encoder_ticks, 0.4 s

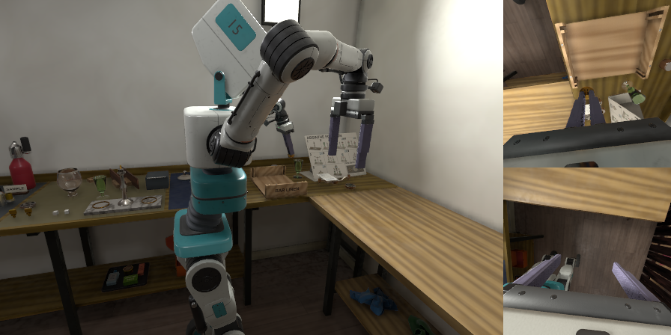R joints -14 137 34 105 -43 88 -145, 380 -284 374, 0 0 -100, 0 -100 0, 128. L joints 78 69 -62 113 -100 93 42, 483 348 231, 33 1 -95, -3 100 0, 10. Torso joints 399. Base. Camera -70 -926 569, 24 92 -30, 97 -25 1
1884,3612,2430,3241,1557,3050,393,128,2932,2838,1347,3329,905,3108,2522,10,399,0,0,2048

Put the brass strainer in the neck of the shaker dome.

1882,3613,2430,3240,1557,3050,393,128,2931,2837,1347,3327,905,3107,2521,0,399,-127,-1,2056
